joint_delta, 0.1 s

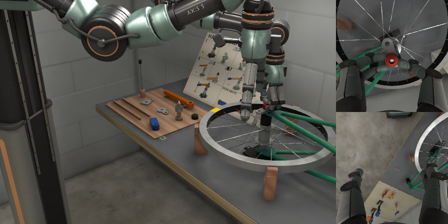R joints 47 -13 69 -10 -116 -85, 620 -136 1159, 0 0 -100, 0 100 0, 126, tips 0 -75 146, 12 74 147, -12 74 147. L joints 50 -2 32 -1 -81 -60, 647 219 979, 0 0 -100, -48 88 0, 18, tips 0 19 130, 12 -19 131, -12 -13 131. Torso joints 930. Base. Camera 681 -831 1461, -30 85 -44, 95 32 -2

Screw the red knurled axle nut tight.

L494498509499494500506t500504500i500497500m500496500 B500500500
